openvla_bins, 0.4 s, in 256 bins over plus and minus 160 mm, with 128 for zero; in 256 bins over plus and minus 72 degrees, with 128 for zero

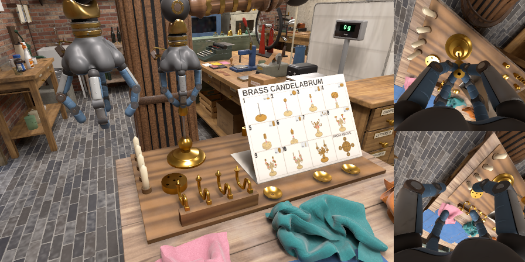R -227 -45 624, 4 89 44, 96 -16 23, 91, tips 0 -56 179, 56 0 179, 0 55 179, -55 0 179. L -48 -98 839, 5 89 44, -14 -43 89, 12, tips 0 15 178, 16 -1 178, 0 -17 178, -16 -1 178. Base. Camera 515, -4 -90 -44

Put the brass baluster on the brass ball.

128 128 128 128 128 128 120 128 128 128 128 128 128 128 128 128 128 128 128 130 180 153 128 128 128 0 128 128 128 128 128 128 128 128 128 128 128 128 128 128 128
